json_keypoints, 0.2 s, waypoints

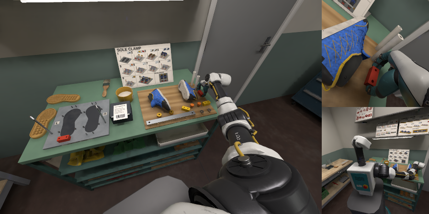R 522 -662 29, 9 -2 -100, 96 -25 9, 51, tips 15 14 125, 24 80 125, 7 80 126, -10 40 66, -21 39 60. Base. Head -30 45. Camera 79 -47 601, 59 -35 -73, -50 -87 1
{"arm": {"points": [511.1, -660.0, 148.4, 487.7, -653.2, 25.7, 555.7, -670.9, 32.0], "thumb": [15.3, 14.0, 124.5], "index": [23.9, 79.6, 125.3], "middle": [6.6, 79.6, 125.6], "ring": [-9.7, 39.9, 66.3], "little": [-21.4, 38.6, 59.8]}, "base": [0.0, 0.0, 0.000], "head": [-0.524, 0.785]}

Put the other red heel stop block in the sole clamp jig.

{"arm": {"points": [511.2, -660.0, 148.4, 495.3, -655.2, 26.4, 548.1, -669.0, 31.3], "thumb": [15.3, 13.0, 124.5], "index": [23.9, 78.6, 125.3], "middle": [6.6, 78.6, 125.6], "ring": [-9.8, 39.8, 66.3], "little": [-21.2, 38.6, 59.8]}, "head": [-0.522, 0.784]}
